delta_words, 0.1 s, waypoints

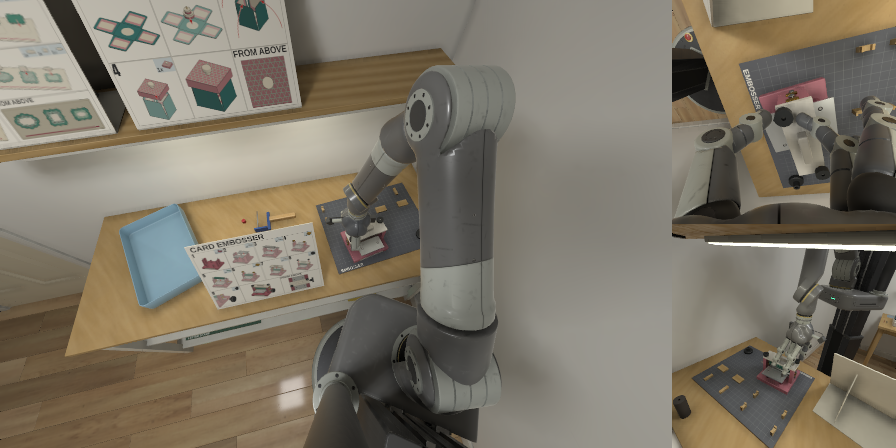R 66 835 411, -2 100 0, -5 0 100, 32, tips 0 -29 176, 30 106 171, 0 27 178, -30 109 169. Base. Head 20 61. Camera 978, 0 87 49, 100 0 0

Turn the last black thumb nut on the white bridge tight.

R up 6 tipaway 1 ccw 51 open 4t500498500i500518486m500502500r500514489 B500500500 E499500
